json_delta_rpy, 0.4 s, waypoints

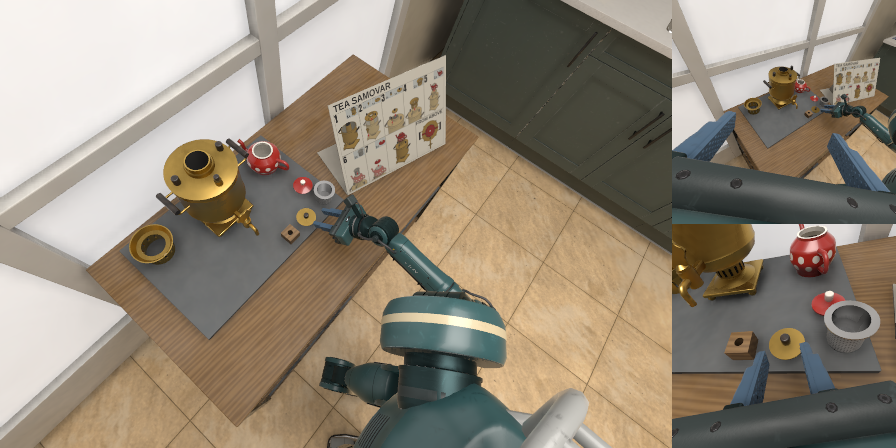R 276 -537 75, 78 -28 -55, -34 -94 0, 38. L 378 44 572, 29 -83 -48, -96 -26 -12, 110. Base. Camera 240 -121 971, -1 -41 -91, -98 -16 8

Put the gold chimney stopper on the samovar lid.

{"right": {"position": {"x": 46.0, "y": -17.3, "z": -32.4}, "rotation": {"roll": 0.5, "pitch": 0.1, "yaw": 0.0}}}
